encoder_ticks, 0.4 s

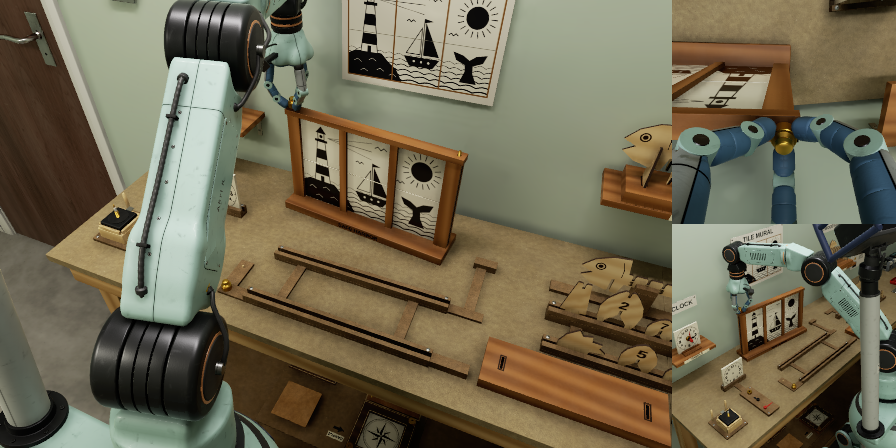R joints -16 33 54 -3 83 -39, 573 155 261, 0 0 -100, 57 82 0, 15, tips 0 -16 146, 13 8 146, -13 7 146. Torso joints 201. Base. Camera -248 -314 754, 68 31 -66, 40 -91 -1
1872,2418,2665,2018,2994,1599,15,0,-16,146,13,8,146,-13,7,146,201,0,0,2048

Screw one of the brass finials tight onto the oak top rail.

1871,2417,2665,2016,2995,2151,0,0,-7,142,3,2,141,-2,1,140,201,0,0,2048
